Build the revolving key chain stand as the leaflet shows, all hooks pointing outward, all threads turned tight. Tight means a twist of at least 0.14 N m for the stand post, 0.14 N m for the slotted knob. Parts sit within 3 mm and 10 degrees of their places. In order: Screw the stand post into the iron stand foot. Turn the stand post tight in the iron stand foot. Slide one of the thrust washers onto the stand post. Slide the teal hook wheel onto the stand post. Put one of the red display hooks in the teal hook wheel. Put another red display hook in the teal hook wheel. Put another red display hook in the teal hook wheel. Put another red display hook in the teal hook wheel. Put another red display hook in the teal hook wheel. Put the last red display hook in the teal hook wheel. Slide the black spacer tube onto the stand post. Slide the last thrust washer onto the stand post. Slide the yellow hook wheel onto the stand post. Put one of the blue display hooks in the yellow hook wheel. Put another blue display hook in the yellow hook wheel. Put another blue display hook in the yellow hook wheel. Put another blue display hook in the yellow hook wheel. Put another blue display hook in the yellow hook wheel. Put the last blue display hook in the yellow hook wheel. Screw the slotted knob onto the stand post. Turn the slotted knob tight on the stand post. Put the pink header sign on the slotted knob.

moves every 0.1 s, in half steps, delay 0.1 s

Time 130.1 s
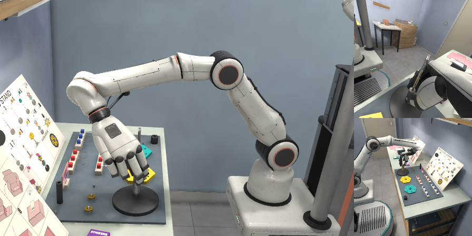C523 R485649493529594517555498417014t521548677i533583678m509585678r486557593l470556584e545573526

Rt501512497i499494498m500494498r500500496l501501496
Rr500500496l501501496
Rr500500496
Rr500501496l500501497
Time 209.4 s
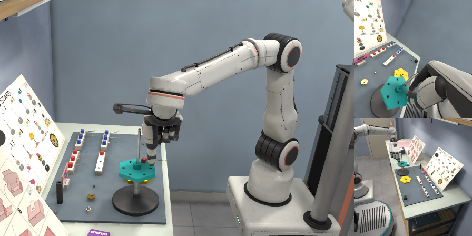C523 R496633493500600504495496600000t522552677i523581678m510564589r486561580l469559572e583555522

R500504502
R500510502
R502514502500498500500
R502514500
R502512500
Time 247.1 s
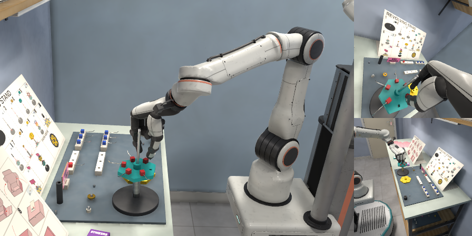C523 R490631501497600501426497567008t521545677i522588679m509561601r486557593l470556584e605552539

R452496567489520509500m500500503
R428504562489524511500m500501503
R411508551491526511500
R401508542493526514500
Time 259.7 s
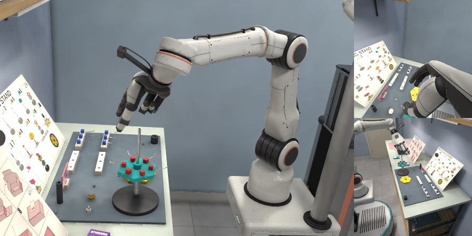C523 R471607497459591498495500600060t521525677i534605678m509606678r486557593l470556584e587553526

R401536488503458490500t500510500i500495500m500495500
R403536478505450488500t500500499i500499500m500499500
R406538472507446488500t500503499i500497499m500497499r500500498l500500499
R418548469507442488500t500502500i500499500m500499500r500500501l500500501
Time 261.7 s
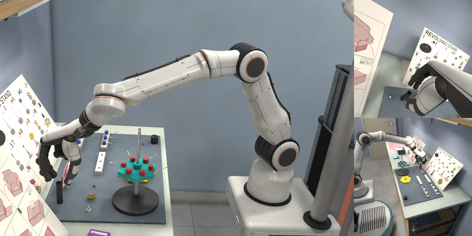C523 R430651485496600494406498535037t522537676i534595678m509596678r486557594l470556585e559564519

R502520500
R502508502
hold
hold
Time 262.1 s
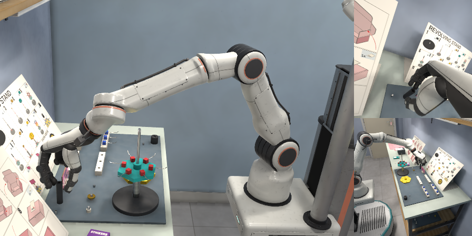C523 R430656484496600494406498535037t522537676i534595678m509596678r486557594l470556585e558565519

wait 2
Rt500503500i500495500m500496500
hold
Ri500495500m500496500
Rt500503500i500495500m500495500
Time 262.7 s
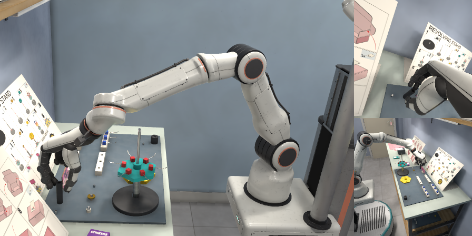C523 R430656484496600494406498535030t522540676i534591678m509592678r486557594l470556585e558565519

Ri500495500
Rt499503500i500495500m500495500
Rt499503500i500495500m500495500
Ri500495500m500495500
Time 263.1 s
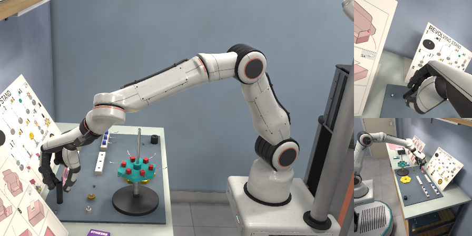C523 R430656484496600494406498535022t521542676i534585678m509587678r486557594l470556585e558565519

Rt500503501i500495500m500495500
Rt500503501i500495500m500495500
Rt500504500i500495500m500495500
Rt500506500i500494500m500495500
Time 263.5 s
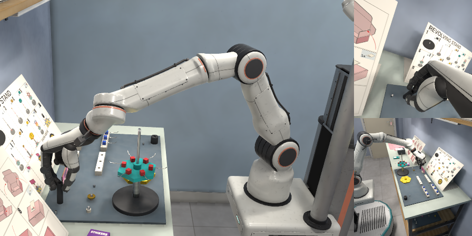C523 R430656484496600494406498535012t521546677i534579678m509580678r486557594l470556585e558565519

Rt500506500i500495500m500495500
Rt500504499i499499499m500499499r500500499l500500499
Rt501509497i498497498m500497498r500501496l500500497
Rt501513495i498496497m499495496r500500496l501500496
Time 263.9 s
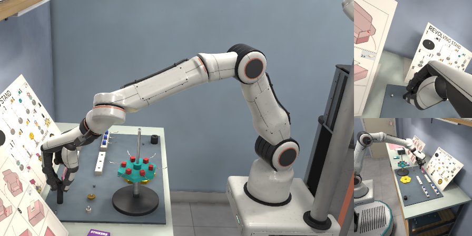C523 R430656484496600494406498535008t521548677i534576678m509578678r486557594l470556584e558564519

R502492502i499494498r500500496l501501496
R502484502t501513497i499493498m499493497r500500496l501501496
R500474502t501512497r500500496l501501496
R500470500t501508498i499495498m500495498r500501496
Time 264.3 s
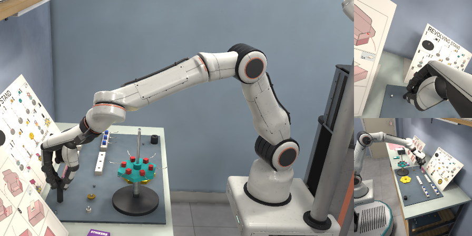C523 R430655484496600494406498535006t521550676i534576678m508578677r486557588l470557579e559564519

R504456502m500495498r500501496l500501497
R510440503r499501496l500501497
R520422505r499501496l500501497
R534410508t501510497r499501497l500501497
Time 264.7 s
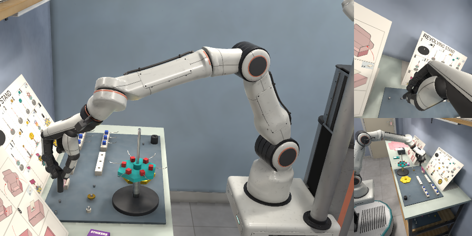C523 R431644484496600494406498535006t521549677i534576678m508578678r486558583l470558575e561563520

R547406511
R557410512500500498500r500502498l500501498
R565416514t500511497i498494498
R571420516t501512497m500494497r500502499
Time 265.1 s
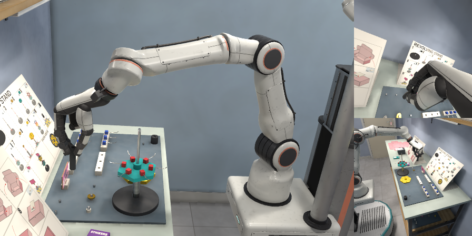C523 R440627486495600494406498535006t521549676i534576678m509578678r486559581l469559573e571558524

R575424517i498493498
R579426517
R579432517
R583432517
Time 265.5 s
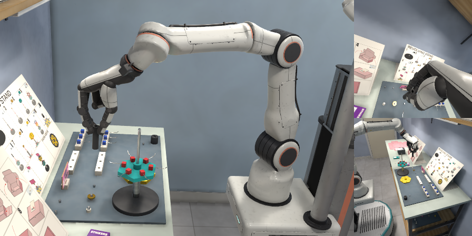C523 R455611489495600494406497535006t521549677i534576678m509578678r486561580l469559572e586553529

R585434517
R585434517
R583442517
R575454517
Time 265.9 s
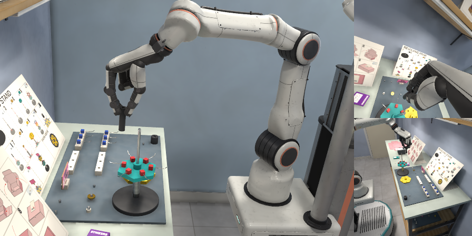C523 R475595493495600494406497535006t521549677i534576678m509578678r486561580l469559572e600552536

R559470512
R538490508
R518502505
Rt501511497i499495498
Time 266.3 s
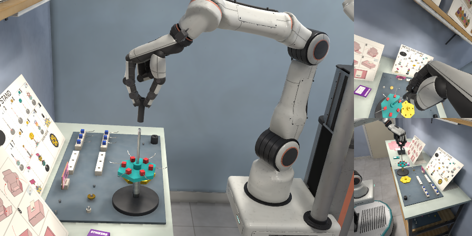C523 R487590495495600494406498535006t521549677i534576678m509578678r486561580l469559572e609552541

Rt500509497i499496498m500495498
hold
hold
R498502494500500498500t501509498
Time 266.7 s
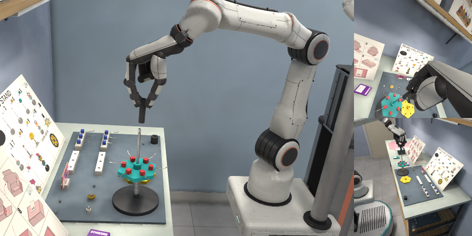C523 R487590495496600494406498535006t521549676i534576678m509578678r486561580l469559572e609552541

R495506488498500496500
R493510490
R494514496
R500514498
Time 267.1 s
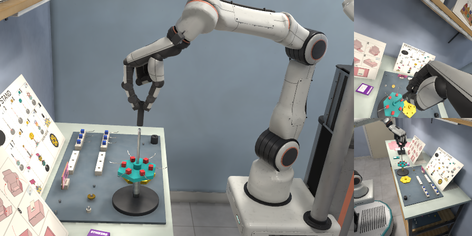C523 R486592493498600494406500535007t521549677i534576678m509578678r486561580l469559572e607552540

R502514500
R500510502
R500510502
Rt501511497i499495499
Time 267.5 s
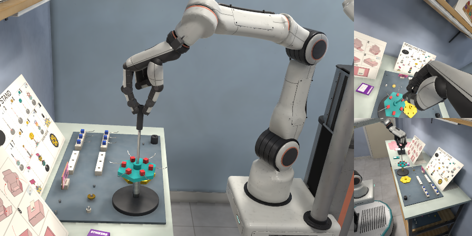C523 R485594492498600494406500535006t521549677i534576678m509578678r486561580l469559572e608552540

Rt501512497m499494498
Rt501513496i498494498m499494497
hold
hold
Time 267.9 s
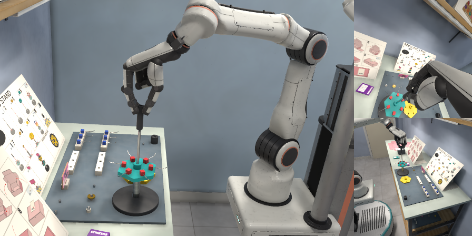C523 R486594492498600493406500535006t521550677i534576678m509578678r486561580l469559572e608552540

R500498502i499494498
R500492502
R500494504
R500500504t501510497i499495498
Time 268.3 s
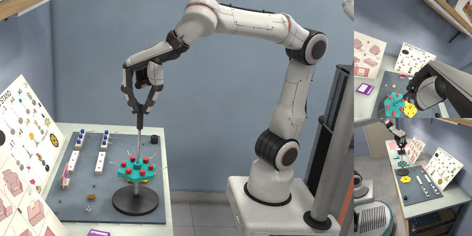C523 R485594492498600494406500535006t521550676i534576678m508578677r486561580l469559572e607552540

R500506504
R500510502m500495498
R502506502t501511497
hold
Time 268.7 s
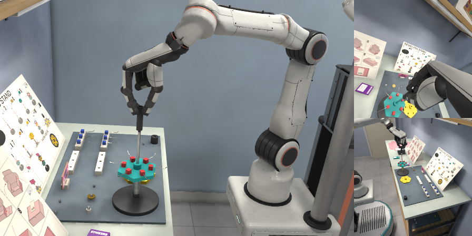C523 R485595493498600494406501535006t521549676i534576678m509578678r486561580l469559572e607552540

hold
hold
R500510500
R500522500
R502538502
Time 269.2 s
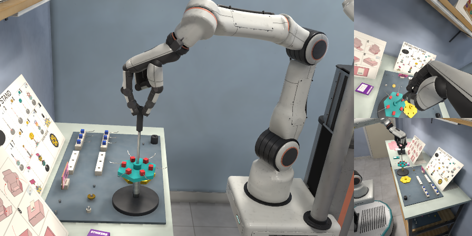C523 R485595493498600494406500535006t521549676i534576678m509578678r486561580l469559572e608552540

R502552502
R500558502
R500558502
R502556502t501512497i498494498m500493497
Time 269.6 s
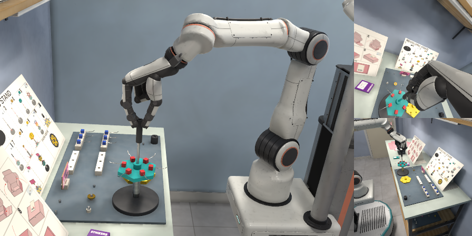C523 R485606493498600494406501535006t521550676i534576678m509578678r486561580l469559572e609552541

R502552502
R502542502
R502532502
R502522502
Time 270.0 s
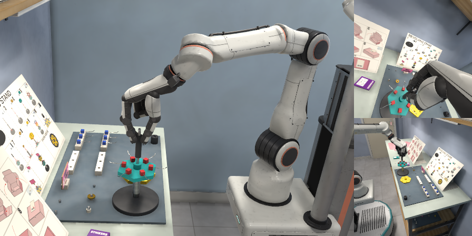C523 R485618493498600494406501535006t521549677i534576678m509578678r486561580l469559572e609552541

R500516502
hold
hold
hold
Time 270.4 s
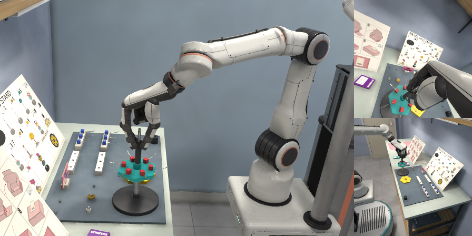C523 R485622493498600494406500535006t521549677i534576678m509578678r486561580l469559572e609552541

Rt501506498i499497499m500497498
Rt500501500i500499500m500499500
Rt500499500i500501500m500501500
Rt500499500i500502500m500502500
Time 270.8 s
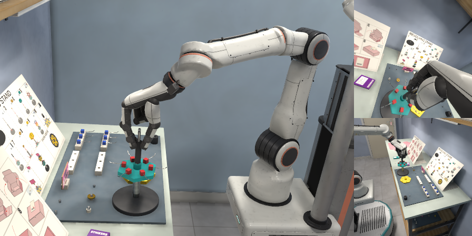C523 R485622493498600494406500535007t521549677i534576678m509578678r486561580l469559572e609552541

Rt500498500i500503500m500502500
Rt500497500i500503500m500503500
Rt500492500i500512500m500510500r500499502l501498504
Rt500488500i500516500m500515500r500497509l500498504
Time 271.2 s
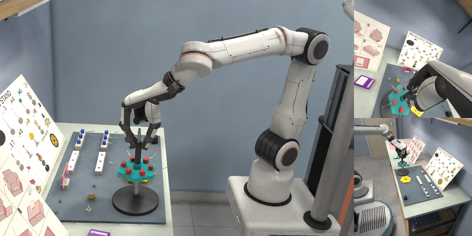C523 R485622493498600494406500535014t521545677i534580678m509581678r486561580l469559572e609552541

Rt500492500r500499507l501497509
Rt500497500r500499504
Rr500500503l501500505
Rl500500503
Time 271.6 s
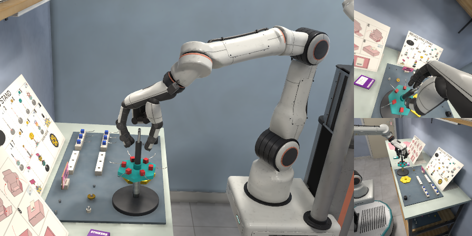C523 R485622493498600494406500535037t521536677i534595678m509596678r486559587l469556581e609552541

Rr500500503
Rr500500503l500500502
R500494502r500500503l501500502
R502484502
R502476500r500499502
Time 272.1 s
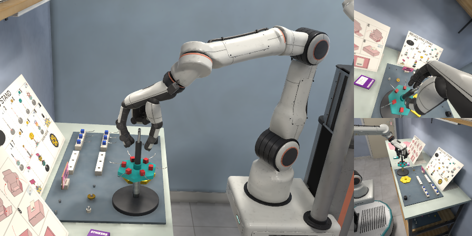C523 R485621493498600494406500535037t521537677i534595678m509596678r486558592l469556584e609552541

R502470500
R503468510
R508464527
R509474543
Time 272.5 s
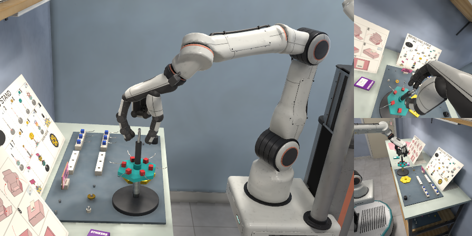C523 R486616493498600494406500535037t521537677i534595678m509596678r486557593l470556585e610552542

R507490557
R487504555
R455510543
R442510526
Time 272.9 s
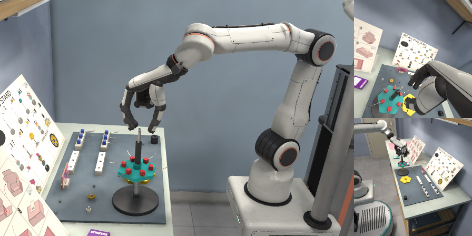C523 R487612503498600493406501535037t521537677i534595678m509596678r486557594l470556585e615553543

R453508513
R472502506
hold
hold
